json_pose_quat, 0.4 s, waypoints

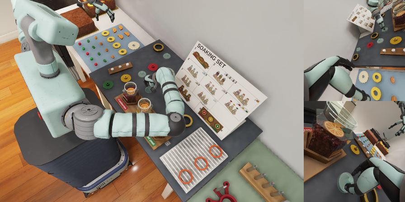R 462 -77 873, 0 0 -100, -14 99 0, 14, tips 13 20 104, 13 58 105, 5 36 62. L 458 367 1053, 0 -1 -100, -76 65 0, 75, tips 12 5 104, 18 -83 105, 3 -83 105. Base. Camera 76 -599 1745, 33 42 -84, 81 -59 2
{"right": {"position": [0.462, -0.077, 0.873], "rotation": [0.001, -0.068, 0.998, -0.001], "gripper": 0.014, "thumb": [0.013, 0.020, 0.104], "index": [0.013, 0.058, 0.105], "middle": [0.005, 0.036, 0.062]}, "left": {"position": [0.458, 0.367, 1.053], "rotation": [0.001, 0.420, -0.907, 0.003], "gripper": 0.075, "thumb": [0.012, 0.005, 0.104], "index": [0.018, -0.083, 0.105], "middle": [0.003, -0.083, 0.105]}, "base": [0.000, 0.000, 0.000]}

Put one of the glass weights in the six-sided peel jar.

{"right": {"position": [0.461, -0.077, 0.873], "gripper": 0.007, "thumb": [0.013, 0.026, 0.104], "index": [0.013, 0.053, 0.105], "middle": [0.005, 0.036, 0.063]}, "left": {"rotation": [0.001, 0.420, -0.907, 0.002], "thumb": [0.012, 0.005, 0.105], "middle": [0.003, -0.084, 0.105]}}
